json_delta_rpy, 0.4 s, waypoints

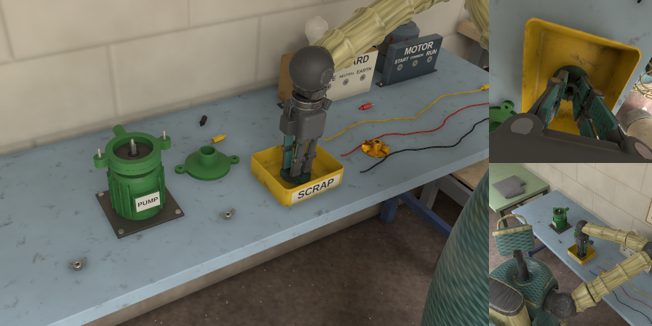R 555 -70 825, 1 0 -100, -93 36 -1, 20. Camera 108 717 1519, 47 -63 -62, -78 -63 5

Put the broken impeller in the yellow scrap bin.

{"arm": {"position": {"x": 0.2, "y": -0.2, "z": -7.2}, "rotation": {"roll": 0.1, "pitch": 0.0, "yaw": 0.0}, "grip": 0.09}}
